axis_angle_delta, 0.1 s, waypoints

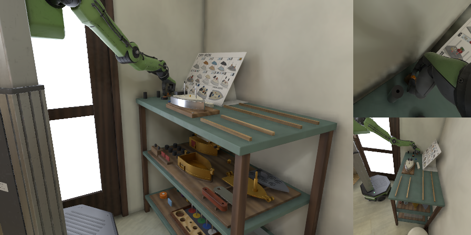R 729 -229 808, 9 9 -99, 96 -28 7, 3, tips 17 34 106, 19 58 108, 6 45 65, -10 42 57. Base. Camera -608 -806 1050, 90 35 -26, 36 -93 -1

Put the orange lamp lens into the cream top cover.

position: 0.0 0.0 0.3; rotation: -0.99 -0.02 -0.16 0.9; gripper: 0.0; thumb: 0.0 0.1 -0.1; index: 0.1 -0.4 -0.2; middle: 0.0 0.0 0.0; ring: 0.0 0.0 0.1
base: 0.0 0.0 0.0
